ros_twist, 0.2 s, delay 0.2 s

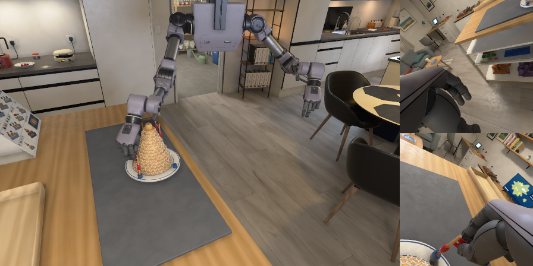R 694 -450 986, 5 -2 -100, 93 -36 5, 0, tips 15 40 124, 21 51 125, 5 50 125, -12 42 56, -28 40 51. L 469 399 1035, 0 0 -100, -91 42 0, 42, tips 15 -19 124, 23 -76 125, 5 -75 125, -11 -40 66, -27 -38 59. Base. Camera 1496 -276 1583, -84 10 -53, 12 99 1

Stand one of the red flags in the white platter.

right_twist: {linear: {x: 0.000, y: 0.001, z: -0.023}, angular: {x: 0.00, y: 0.00, z: 0.00}}
right_gripper: {position: 0.000}
right_thumb: {thumb_x: 0.000, thumb_y: 0.000, thumb_z: 0.000}
right_index: {index_x: 0.000, index_y: 0.000, index_z: 0.000}
right_middle: {middle_x: 0.000, middle_y: 0.000, middle_z: 0.000}
right_ring: {ring_x: 0.000, ring_y: 0.000, ring_z: 0.000}
right_little: {little_x: 0.000, little_y: 0.000, little_z: 0.000}
left_twist: {linear: {x: 0.000, y: 0.000, z: 0.000}, angular: {x: 0.00, y: 0.00, z: 0.00}}
left_gripper: {position: 0.042}
left_thumb: {thumb_x: 0.000, thumb_y: 0.000, thumb_z: 0.000}
left_index: {index_x: 0.000, index_y: 0.000, index_z: 0.000}
left_middle: {middle_x: 0.000, middle_y: 0.000, middle_z: 0.000}
left_ring: {ring_x: 0.000, ring_y: 0.000, ring_z: 0.000}
left_little: {little_x: 0.000, little_y: 0.000, little_z: 0.000}
cmd_vel: {linear: {x: 0.000, y: 0.000}, angular: {z: 0.00}}
